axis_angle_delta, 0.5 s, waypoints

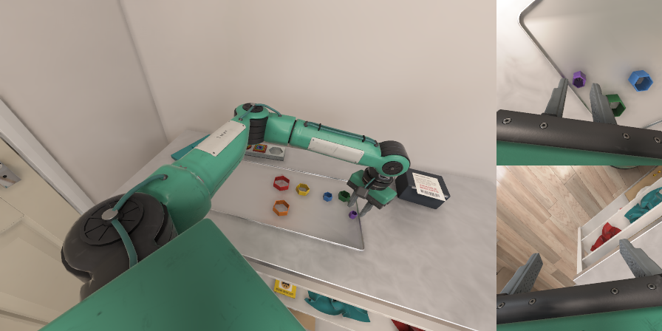R 430 -446 264, 0 0 -100, 0 100 0, 110. L 617 91 54, -1 1 -100, 23 97 0, 32. Base. Head 48 41. Camera 111 60 553, 51 56 -65, 74 -67 0

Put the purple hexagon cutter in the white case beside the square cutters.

right position: 0.0 0.0 0.1; rotation: -0.79 -0.61 0.05 0.1
left position: 0.2 0.0 -2.4; rotation: -0.48 0.18 -0.86 0.4
base: 0.0 0.0 0.0
head: -0.1 0.0
